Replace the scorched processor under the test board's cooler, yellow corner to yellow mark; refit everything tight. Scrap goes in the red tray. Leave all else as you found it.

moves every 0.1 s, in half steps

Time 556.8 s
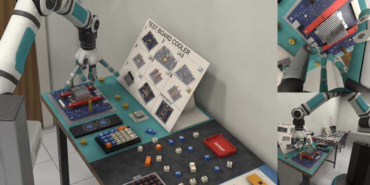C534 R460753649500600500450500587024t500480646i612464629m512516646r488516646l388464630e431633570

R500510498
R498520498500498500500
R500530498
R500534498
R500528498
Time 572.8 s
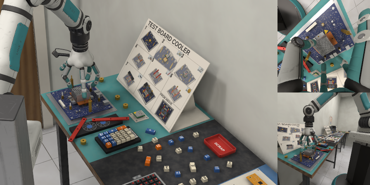C534 R454747634500600499587500550076t500454647i612464629m527538646r473537647l387463629e427621558

R502520508
R500510500
R500502498
hold
hold
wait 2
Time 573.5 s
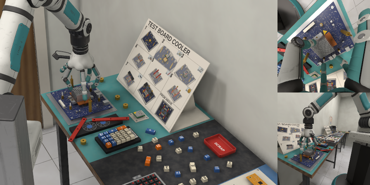C534 R454749634500600500587500550076t500454647i612464629m527538646r473537647l387463629e427622560

R500508498
R502518498
R502526498
R500526498
R500522498
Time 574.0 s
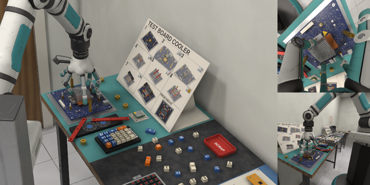C534 R454755634500600500587500550076t500454647i612464629m527538646r473537647l387463629e428624562

R500514498
hold
hold
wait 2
Rt500502500m499499500r501499500
Rt500505500m497496500r503496500
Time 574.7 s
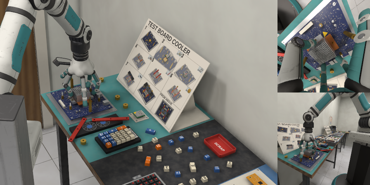C534 R454756634500600500587500550076t500454647i612464629m527538646r473537647l387463629e428625563

Rt500505500
Rt500505500m497496500r503496500
Rt500502500m497496500r503496500
Rt500499500m497496500r503496500
Rt500499500m497496500r503496500
Rm497496500r503496500
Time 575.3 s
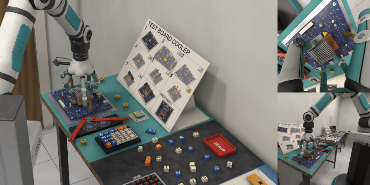C534 R454756634500600500587500550062t500457647i612464629m522530647r478530647l387463629e428625563

Rm497496500r503496500
Rt500505499m499498499r501498499l501500501
Rt500512496i497501503m496494497r504494497l504501504
Rt500518494i494502505m493489495r507489495l506502505
Rt500518493i494502505m492487494r508487494l506502505
Rt500518494i494502505l506502505
